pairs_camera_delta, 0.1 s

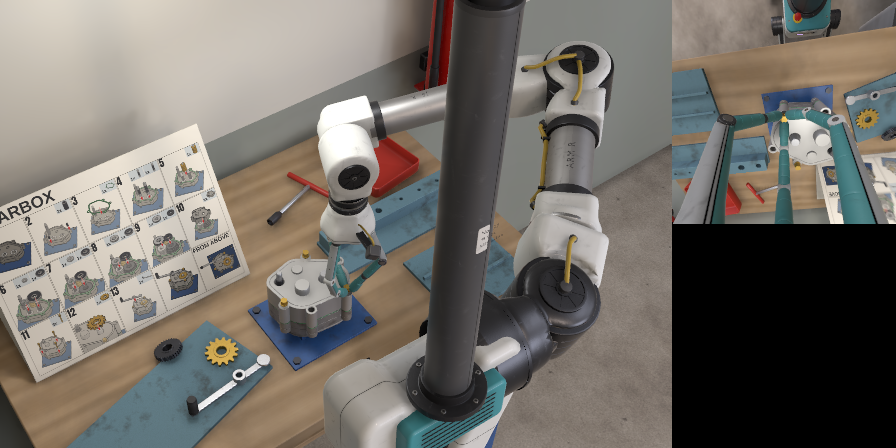R 18 104 1557, 0 68 74, -100 -3 3, 6, tips 0 -9 199, 9 4 199, -7 5 199. Base. Camera 1342, 1 -68 -74

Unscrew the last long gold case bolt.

position x=+0 y=+0 z=+1 rotation rx=+0.0 ry=+0.1 rz=+0.1 grip=-6 thumb thumb_x=+0 thumb_y=+9 thumb_z=-3 index index_x=-11 index_y=-7 index_z=-5 middle middle_x=+11 middle_y=-7 middle_z=-4 | base forward=+0 left=+0 turn_left=+0.0
